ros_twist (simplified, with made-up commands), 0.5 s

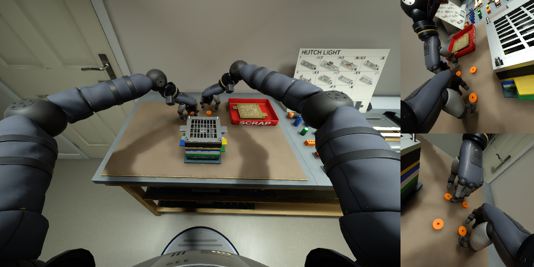R 672 -47 49, 0 0 -100, 28 96 0, 21, tips 15 21 124, 15 72 125, 6 44 74, -10 40 67, -21 39 60. L 606 51 49, 0 0 -100, -40 92 0, 22, tips 15 -21 124, 15 -73 126, 6 -43 74, -10 -40 66, -21 -39 60. Base. Head 0 48. Camera 129 0 465, 67 0 -74, 0 -100 0

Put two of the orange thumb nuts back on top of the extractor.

right_twist: {linear: {x: 0.007, y: 0.005, z: -0.047}, angular: {x: 0.00, y: 0.00, z: 0.00}}
right_gripper: {position: 0.021}
right_thumb: {thumb_x: 0.000, thumb_y: 0.000, thumb_z: 0.000}
right_index: {index_x: 0.000, index_y: 0.000, index_z: 0.000}
right_middle: {middle_x: 0.000, middle_y: 0.000, middle_z: 0.000}
right_ring: {ring_x: 0.000, ring_y: 0.000, ring_z: 0.000}
right_little: {little_x: 0.000, little_y: 0.000, little_z: 0.000}
left_twist: {linear: {x: 0.002, y: -0.002, z: -0.045}, angular: {x: 0.00, y: 0.00, z: 0.00}}
left_gripper: {position: 0.022}
left_thumb: {thumb_x: 0.000, thumb_y: 0.000, thumb_z: 0.000}
left_index: {index_x: 0.000, index_y: 0.000, index_z: 0.000}
left_middle: {middle_x: 0.000, middle_y: 0.000, middle_z: 0.000}
left_ring: {ring_x: 0.000, ring_y: 0.000, ring_z: 0.000}
left_little: {little_x: 0.000, little_y: 0.000, little_z: 0.000}
cmd_vel: {linear: {x: 0.000, y: 0.000}, angular: {z: 0.000}}
head: {pan: 0.00, tilt: 0.00}
